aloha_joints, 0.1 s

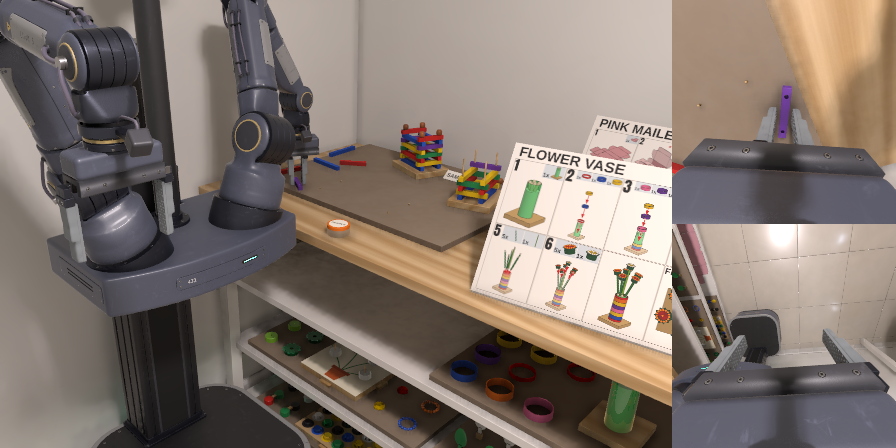R joints 4 10 2 88 -21 82 0, 427 -318 1089, 0 0 -100, 0 -100 0, 110. L joints 12 -26 -102 127 -32 32 -125, -102 439 852, 0 0 -100, -50 -87 0, 21. Torso joints 494. Base. Camera 1147 -650 1426, -65 65 -39, 70 71 0
[0.217, -0.462, -1.781, 2.224, -0.551, 0.554, -2.178, 0.20, 0.074, 0.173, 0.029, 1.533, -0.359, 1.429, 0.004, 1.00, 0.494, 0.000, 0.000, 0.000]

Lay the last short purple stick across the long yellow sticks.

[0.217, -0.462, -1.781, 2.224, -0.551, 0.554, -2.178, 0.08, 0.074, 0.173, 0.029, 1.533, -0.359, 1.429, 0.004, 1.00, 0.494, 0.000, 0.000, 0.000]
